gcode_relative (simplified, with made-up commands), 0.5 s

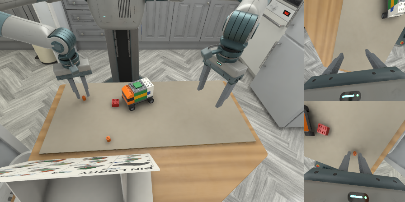R 517 -152 45, -1 0 -100, 29 -96 0, 30. L 651 368 157, 0 0 -100, -90 -43 0, 90. Base. Camera 1064 92 594, -67 9 -74, 8 100 5

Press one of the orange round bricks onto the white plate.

T1 G91 G1 X-0.2 Y-0.3 Z-8.3 A-0.2 B-0.6 C0.0 S0.3
